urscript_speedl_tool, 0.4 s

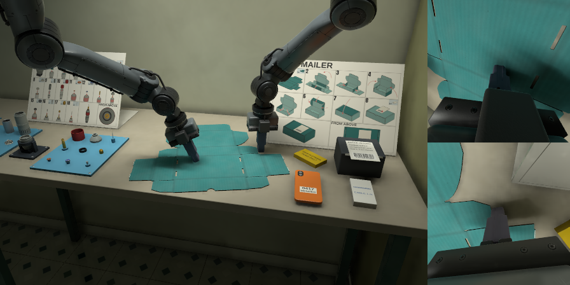R 150 531 979, 0 100 0, 100 0 5, 0. L -68 527 916, 38 93 2, -93 38 -4, 0. Base. Camera 543, -1 46 89, 100 2 0

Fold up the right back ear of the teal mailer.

speedl(in_tool([0.000, -0.013, -0.023, 0.00, 0.00, 0.00]), a=5) # right
rq_move(255) # right
speedl(in_tool([0.000, 0.001, 0.001, 0.00, 0.00, 0.00]), a=5) # left
rq_move(255) # left
set_base([0.000, 0.000, 0.000])
